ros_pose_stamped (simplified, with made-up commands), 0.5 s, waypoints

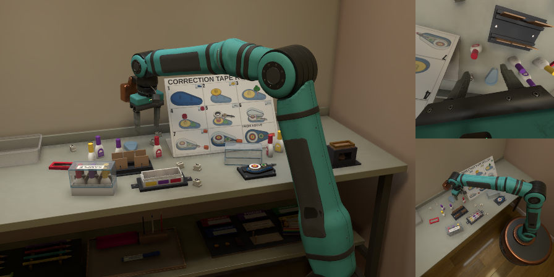R 804 145 121, 10 1 -99, -9 100 0, 68. Camera -515 823 661, 76 -54 -37, -58 -81 -1
pose: {position: {x: 0.8037, y: 0.1450, z: 0.1209}, orientation: {x: -0.045, y: 0.998, z: 0.001, w: 0.051}}
gripper: {position: 0.0677}

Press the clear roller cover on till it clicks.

pose: {position: {x: 0.9140, y: 0.1586, z: 0.0763}, orientation: {x: 0.109, y: 0.992, z: -0.007, w: 0.068}}
